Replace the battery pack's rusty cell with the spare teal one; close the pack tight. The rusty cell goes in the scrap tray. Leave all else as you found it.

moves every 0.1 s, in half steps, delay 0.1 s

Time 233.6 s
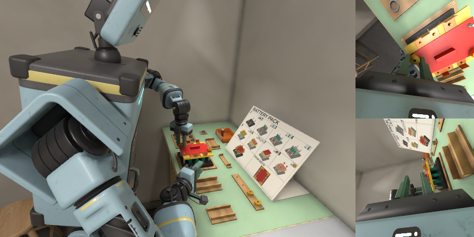C524 R522624414555500583499600501028e497607292 L505635471501600500576499435025e461558532

L500504500500612500500
L500504500500612500500e507492499
L500502500500610500500
L500502500500610500500
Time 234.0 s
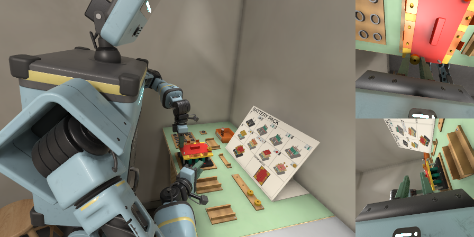C524 R522624414555500583499600501028e497607292 L505635471501600500504500400025e462557532

L500502500500610500500
L501502498500612500500
L501502498500612500500
L501502498500610500500
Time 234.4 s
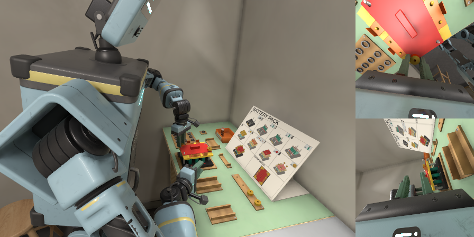C524 R522624414555500583499600501028e497607292 L505636471501600500429500430025e462557532

L501502498500610500500e507490499
L501502498500610500500
L501502498500612500500
L501502498500612500500
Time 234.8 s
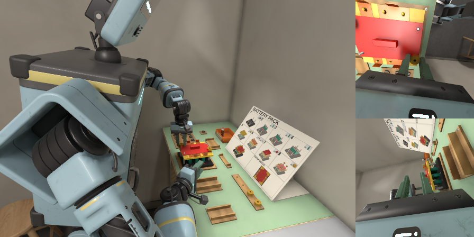C524 R522624414555500583499600501028e497607292 L505636471500600500400500504025e463556532

L501502498500610500500
L501502498500610500500
L501502498500612500500
L501502498500612500500e507492499
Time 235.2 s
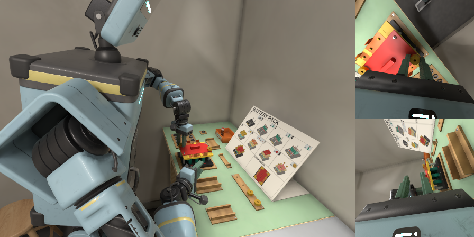C524 R522624414555500583499600501028e497607292 L505636471500600500435500576025e463556531

L501502498500610500500
L501502498500610500500
L501502498500610500500
L501502498500604500500
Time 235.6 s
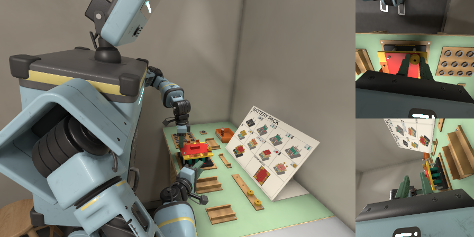C524 R522624414555500583499600501028e497607292 L505636471501600500512500599025e464555531

L501502498498566499500
hold
L500502500500504500500
hold
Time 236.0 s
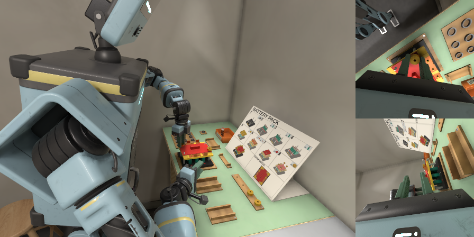C524 R522624414555500583499600501028e497607292 L505636471501600500558499582025e464555531

L501502498500492500510
L500502500500454500507
L500502500500414500500e503498499
L500500500500396500500
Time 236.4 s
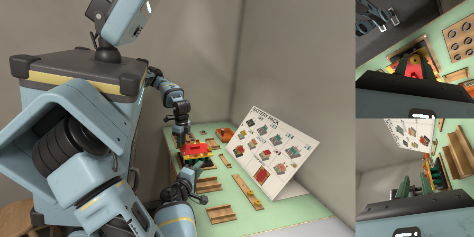C524 R522624414555500583499600501028e497607292 L505636471501600500546500589032e464555531

L500498500500392500500
L499500502500390500500
L500500500500392500500
L500500500500392500500
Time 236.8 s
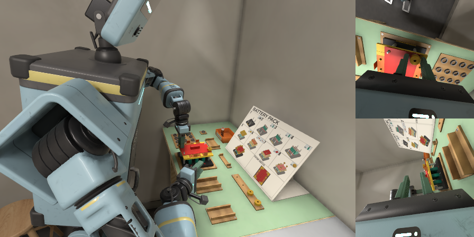C524 R522624414555500583499600501028e497607292 L505636471501600500468500595032e464555531

L500500500500392500500
L500500500500392500500e499498502
L498500499500392500500
L500500500501392498500
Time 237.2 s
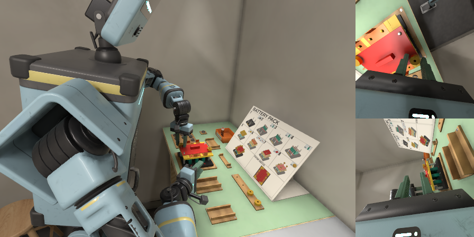C524 R522624414555500583499600501028e497607292 L505636471500600500409500542032e463556531

L500500500500392500500
L500500500500392500500
L500500500500392500500
L500500500500392500500e500498500
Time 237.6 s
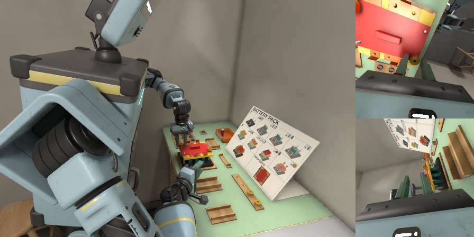C524 R522624414555500583499600501028e497607292 L505636471500600500407500462032e463557531

L500500500500392500500
L501500498501392498500
L500502500500390500500
L500500500498392499500
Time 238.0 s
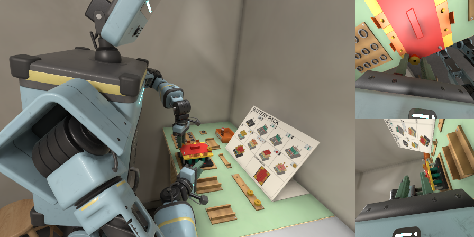C524 R522624414555500583499600501028e497607292 L505636471501600500464500407032e462558531

L500500500500392500500
L500500500500392500500e500498500
L500500500500392500500
L500500500500392500500
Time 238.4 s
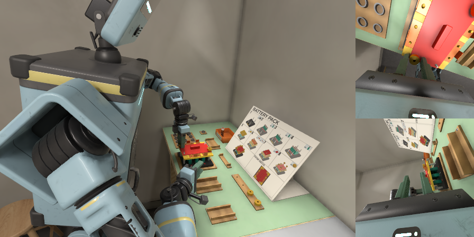C524 R522624414555500583499600501028e497607292 L505636471501600499544499410032e462558532

L498502499500392500500
L500500500500392500500
L500500500500398500500
L499500502500430500500
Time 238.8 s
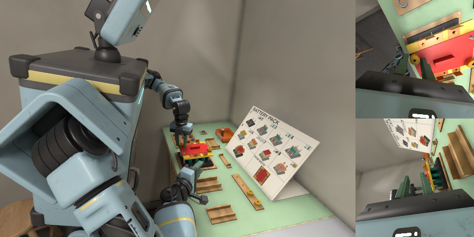C524 R522624414555500583499600501028e497607292 L505636471501600500595499470032e461559531

L500500500500468500483
L500500500500494500500
L500500500500512500500e504492500
L500500500500550500500
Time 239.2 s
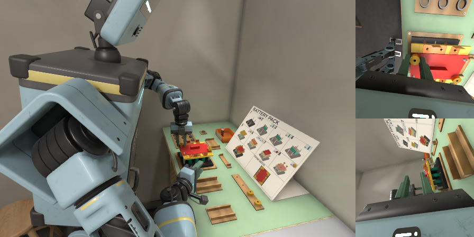C524 R522624414555500583499600501028e497607292 L505636471501600500600499502025e461560532

L500500500500588500500
L500500500500606500500
L500500500500608500500
L500500500500610500500
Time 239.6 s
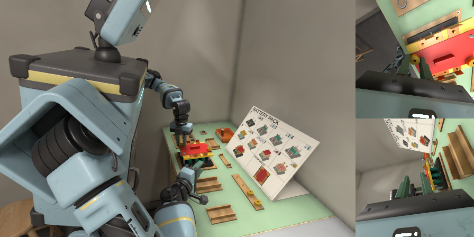C524 R522624414555500583499600501028e497607292 L505636471501600500586499449025e461559532

L500500500500610500500
L501500498500608500500e507492499
L501500498500608500500
L501500498500610500500
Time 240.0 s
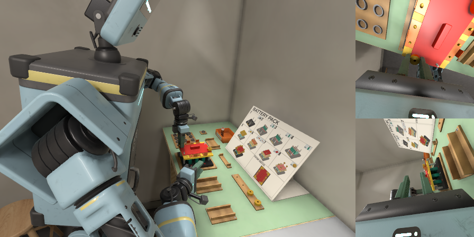C524 R522624414555500583499600501028e497607292 L505636471501600499521499402025e462558532

L501500498500608500500
L501500498500608500500
L501500498501610498500
L501500498501610498500e507494499
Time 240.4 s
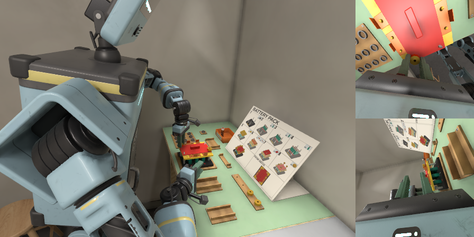C524 R522624414555500583499600501028e497607292 L505636471500600499443500418025e462557532

L501500498500608500500
L501500498500608500500
L501500498500610500500
L501500498500610500500
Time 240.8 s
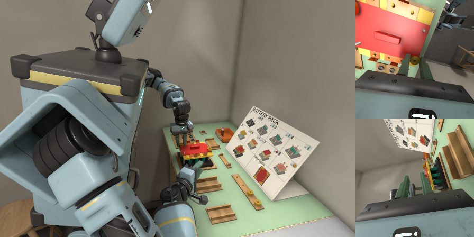C524 R522624414555500583499600501028e497607292 L505636471500600500401500485025e463557532

L501500498500610500500
L501500498500610500500e504492500
L501500498500608500500
L501500498500608500500
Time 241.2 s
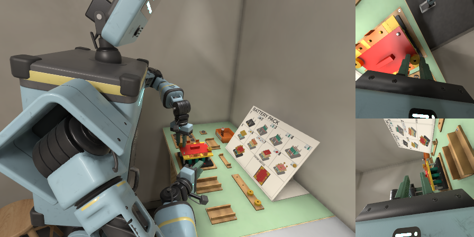C524 R522624414555500583499600501028e497607292 L505636471501600500422500563025e463556531

L501500498500608500500
L500500500500610500500
L500500500500610500500e502492501
L500500500500608500500
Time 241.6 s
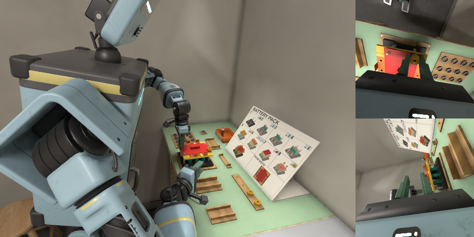C524 R522624414555500583499600501028e497607292 L505636471501600500493500600025e464555531

L500500500500600500500
L500500500500564500500
hold
hold
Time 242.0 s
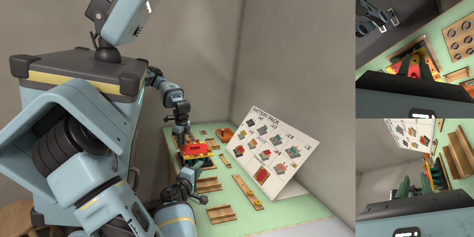C524 R522624414555500583499600501028e497607292 L505636471501600500557499582025e464554531

hold
L500500500500454500510
L500500500500410500508
L500500500500394500500
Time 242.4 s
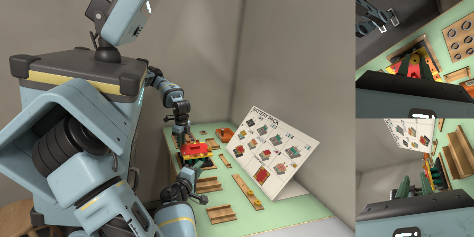C524 R522624414555500583499600501028e497607292 L505636471501600500546500589033e464555531

L500500500500392500500e503498499
L500500500500390500500
L500500500500392500500
L498500499500392500500
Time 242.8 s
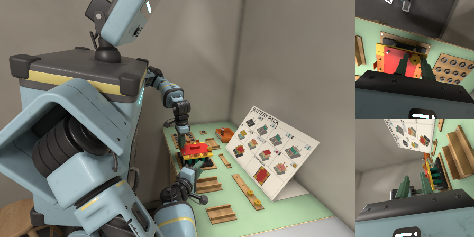C524 R522624414555500583499600501028e497607292 L505636471501600500468500595033e464555531

L500500500500392500500
L500500500500392500500
L500500500500392500500
L500500500500390500500e496500503
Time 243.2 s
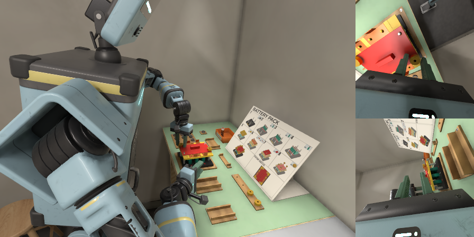C524 R522624414555500583499600501028e497607292 L505636471500600500409500542033e463557531

L500500500500392500500
L500500500501392498500
L500500500501392498500
L500500500500392500500e500498500
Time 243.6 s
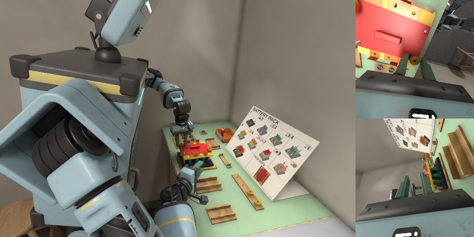C524 R522624414555500583499600501028e497607292 L505636471500600500408500462033e463557531

L500500500498392499500
L501500498500392500500
L498502499500392500500
L500500500500392500500
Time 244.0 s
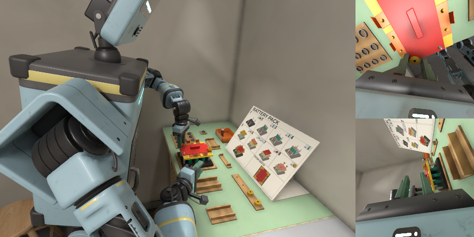C524 R522624414555500583499600501028e497607292 L505636471501600500464500407033e462558531

L500500500500392500500
L500500500500392500500e502496501
L500500500500392500500
L502498501500390500500
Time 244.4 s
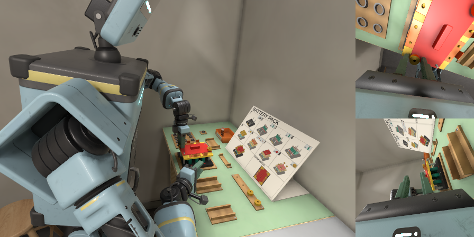C524 R522624414555500583499600501028e497607292 L505636471501600500543499410033e462558532

L500500500500390500500
L500500500500392500500
L500500500500400500500
L500500500500432500500
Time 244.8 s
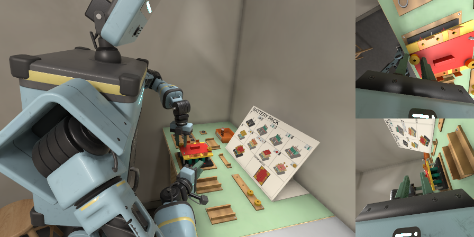C524 R522624414555500583499600501028e497607292 L505636471501600500595499470033e461559532

L500500500500468500482
L500500500500492500500
L500500500500512500500
L500500500500552500500
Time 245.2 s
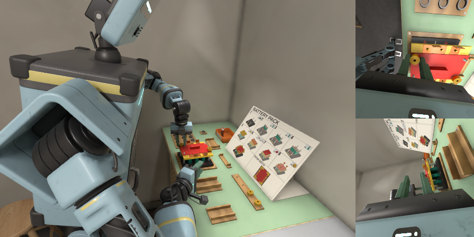C524 R522624414555500583499600501028e497607292 L505636471501600500600499502025e461560532

L500500500500588500500e504492500
L500500500500604500500
L500500500500608500500
L500500500500610500500
